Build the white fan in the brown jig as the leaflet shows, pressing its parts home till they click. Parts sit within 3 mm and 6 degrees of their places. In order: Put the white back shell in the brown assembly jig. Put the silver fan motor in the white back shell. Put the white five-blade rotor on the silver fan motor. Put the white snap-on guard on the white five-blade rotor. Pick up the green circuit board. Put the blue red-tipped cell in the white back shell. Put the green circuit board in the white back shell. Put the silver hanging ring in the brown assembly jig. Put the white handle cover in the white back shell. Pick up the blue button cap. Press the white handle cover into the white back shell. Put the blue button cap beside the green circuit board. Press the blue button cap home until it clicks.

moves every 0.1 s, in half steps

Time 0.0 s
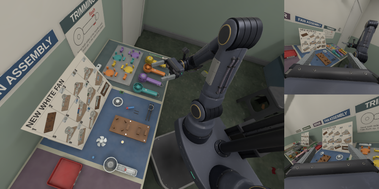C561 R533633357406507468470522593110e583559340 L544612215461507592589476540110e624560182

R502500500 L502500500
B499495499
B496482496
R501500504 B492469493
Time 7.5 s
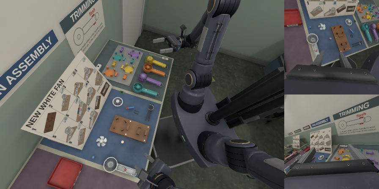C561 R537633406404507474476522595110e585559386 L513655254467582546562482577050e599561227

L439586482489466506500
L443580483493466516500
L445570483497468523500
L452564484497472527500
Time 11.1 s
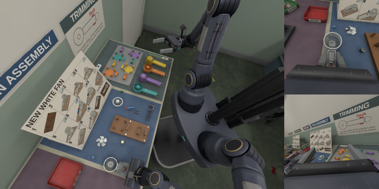C561 R537633405404507474476522595110e585559386 L491691249430568522530500596028e575597198

L503488504
L504464509
L510444527500502498500
L518440558499502496500
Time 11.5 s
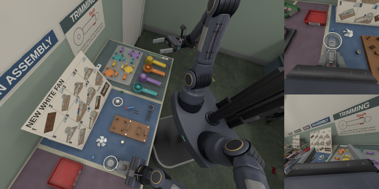C561 R537633405404507474476522595110e585559386 L492684252431569522530500595028e576590203

L523446583499500496500
L528456596497500496500
L529466598497500496500
L529476602499500496500e483464577
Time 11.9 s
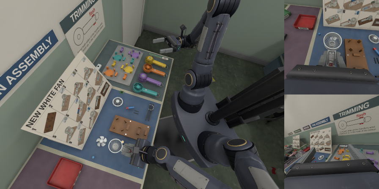C561 R537633406404507474476522595110e585559386 L497675271433571521530500595028e574578218

L530486604499500494500e477476574
L529496602e468494564
L527510592499500496500
L519528563
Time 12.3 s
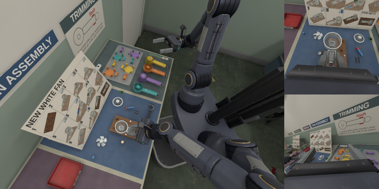C561 R537633406404507474476522595110e585560386 L503674293435574520530500595028e568576233

L512532536500502498500
L507520515
L503506504
L502500498
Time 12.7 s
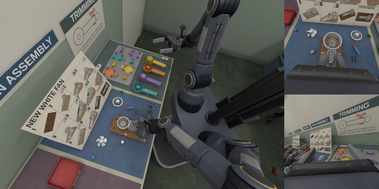C561 R537633406404507474476522595110e585559386 L504679298436574520531500595028e562579235

L502500498
hold
hold
L485502505500498500500
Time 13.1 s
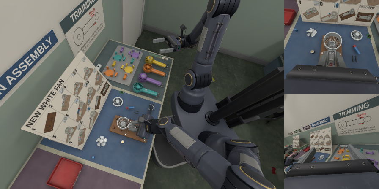C561 R537633406404507474476522595110e585559386 L504679298436574520531500595028e562580235

L468508511502498500500
L473520508
L492526500
L502526498
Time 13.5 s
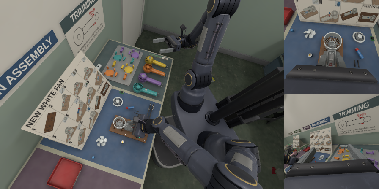C561 R537633406404507474476522595110e585559386 L499684300436574520530499595028e558584237

L504524499
L502514500
L502508500500498500512
hold
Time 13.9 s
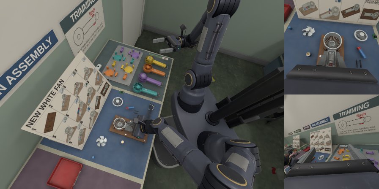C561 R537633406404507474476522595110e585559386 L499687300436574520529499596028e555587237

hold
hold
hold
hold
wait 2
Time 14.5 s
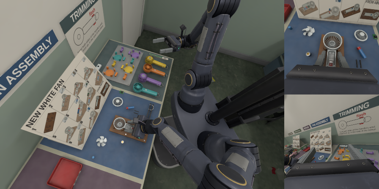C561 R537633406404507474476522595110e585559386 L499687300436574520529499596040e555587237

R499504484502490498500 L502474498500502500500
R495508468503482495460 L501454494497504496500
R494510460503478493460 L500458482496508489500
R491510459503476493460 L496474472494510483500
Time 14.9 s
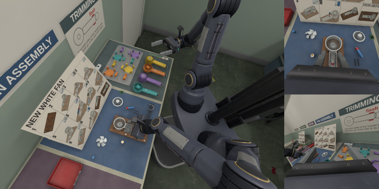C561 R535635399408511462465522591097e585559385 L499680297442578521533500594040e561580238

R491510457503474493460 L493480465492512483500e529474492
R493512457503474493460 L489482457492516483500e515502456
R493512457502476491460 L490488451492516481500e501528428
R493514455504474491460 L488490441492520483500e498544413
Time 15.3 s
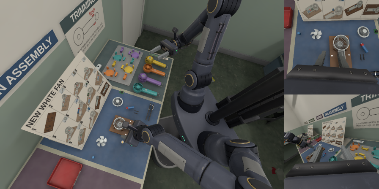C561 R533638390418517445449523583054e585559385 L496677288455586522543500590040e565579230

R491514449504470491464 L483490426493526485500e505552407
R488518441504466489500 L473490412496532493500
R487518437503466487500 L469492410503534504500
R489518437503466487500 L471496418509530514500
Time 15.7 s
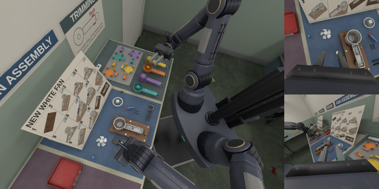C561 R530642377436525428432526569025e585559385 L490675270462587530562499579040e568591210

R488520435503466487500 L472502426514526519500
R488522433503466485500 L475504440516522519500
R485524430505466485500 L482506455516518517500
R482524424505468485500 L490506471511512512500
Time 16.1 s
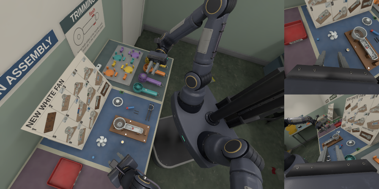C561 R527647364457532416421531553025e583560387 L486676258458579545572500569040e574606194

R480526416507468482500 L495504487506506507500
R478530413507470482500
R475532409509476484500
R472532406509482486500
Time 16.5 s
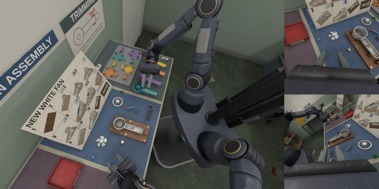C561 R521654342483542411415540535025e576564391 L485677257457576548574500567040e575610191

R472532404512488487500
R468532407514494491500
R466532405515500495500
R464532407516506499500e445520499
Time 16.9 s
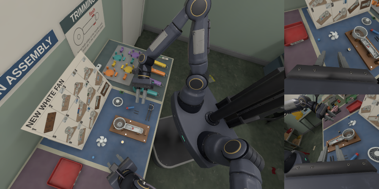C561 R514662322490552415417542536025e564568392 L485677257457577548574500567040e575610191

R463534410519512502500
R459534411522518506500
R456532409523522512500
R460530416521522514500
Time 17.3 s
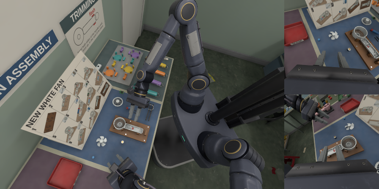C561 R505669301477563426420530552025e551573389 L485677257457577548574500567040e575610191

R470530433521520512500e414586530
R474524446519518512500e412602531
R469518449517520515500e417590495
R465520440520522518500
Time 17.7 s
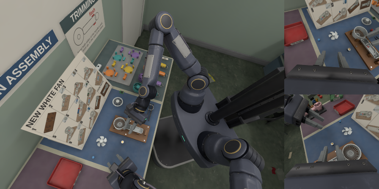C561 R498674288461570440426514566025e533591391 L485677257457577547574500567040e575610191

R469520439520522518500
R478514452515516515500
R486512472510510510500
R494510491
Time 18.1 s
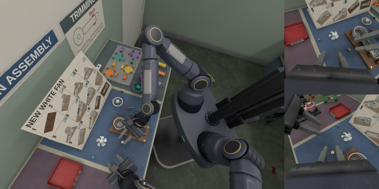C561 R494678279448571452432501574025e522598376 L485677257457577548574500567040e575610191

R500510500
R500506502
R502504502
hold
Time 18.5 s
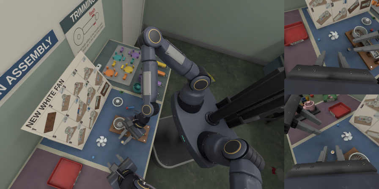C561 R494679279448571452432500574025e521600375 L485677257457577548574500567040e575610191

R502502502
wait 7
R502498502
hold
hold
hold
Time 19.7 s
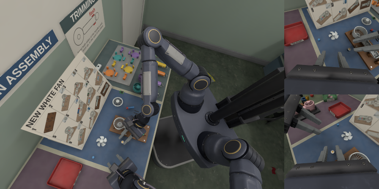C561 R494679279448571452432500574025e520600375 L485677257457577548574500567040e575610191

R500518498500500502500
R495536497
R495544497
R498538500
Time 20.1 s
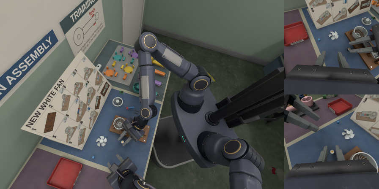C561 R493687278448571452432500574025e517606374 L485677257457577548574500567040e575610191

R502522502
R502506502
hold
R502498500500500500474
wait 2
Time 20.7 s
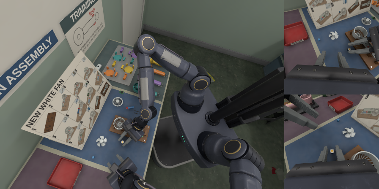C561 R493689278448571452432500574025e516608374 L485677257457577548574500567040e575610191

hold
hold
hold
R500494502
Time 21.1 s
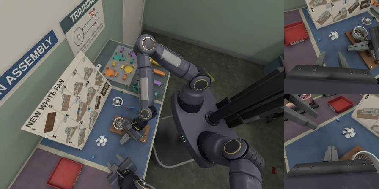C561 R493689278448571452432500574001e516608374 L485677257457577548574500567040e575610191

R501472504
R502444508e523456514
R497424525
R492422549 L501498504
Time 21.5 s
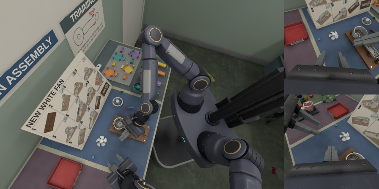C561 R492678280448571452432500574001e522599377 L485677257457577548574500567040e575610191

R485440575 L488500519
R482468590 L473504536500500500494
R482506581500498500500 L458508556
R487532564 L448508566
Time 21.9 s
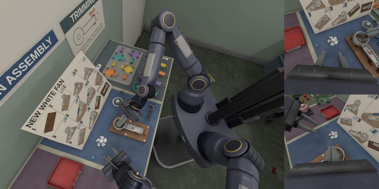C561 R488673299448571452432500573000e534588390 L478678266457577548574500567040e568611196

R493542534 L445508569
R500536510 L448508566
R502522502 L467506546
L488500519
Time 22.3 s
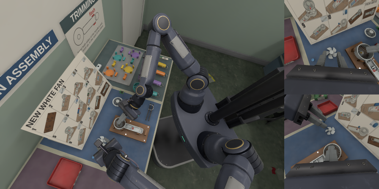C561 R487679302448571452432500573000e532595394 L468680277457577548574500567034e556614206

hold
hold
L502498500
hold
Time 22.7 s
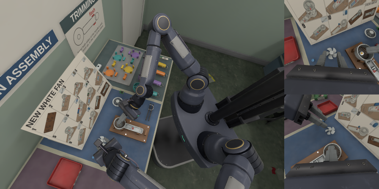C561 R488679302448571452432500573000e532595394 L468680277457577548574500567034e556614207

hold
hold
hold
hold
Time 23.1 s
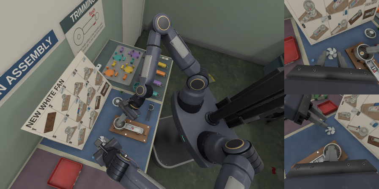C561 R488679302448571452432500573000e532595394 L468680277457577548574500567034e556614207

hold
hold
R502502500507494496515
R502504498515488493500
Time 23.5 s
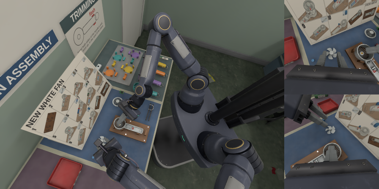C561 R488680302451573453430498571000e532593393 L468680277457577548574500567034e556614207

R501502494523482491500
R501500494527480490500e508452439
R501498494529480490500
R503502495528480488500 L502500502
